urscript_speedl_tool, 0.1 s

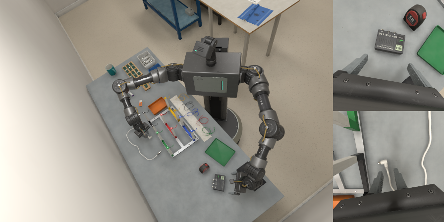R -490 1472 651, 0 100 0, -69 0 -72, 30. L 106 1455 257, -48 87 13, 26 0 97, 110. Base. Camera 2327, -19 85 49, 98 21 0

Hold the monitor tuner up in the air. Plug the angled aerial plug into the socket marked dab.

speedl(in_tool([0.000, 0.000, 0.000, 0.00, 0.00, 0.00]), a=5) # right
rq_move(185) # right
speedl(in_tool([0.028, 0.000, 0.019, 0.02, -0.02, -0.02]), a=5) # left
rq_move(0) # left
set_base([0.000, 0.000, 0.00])
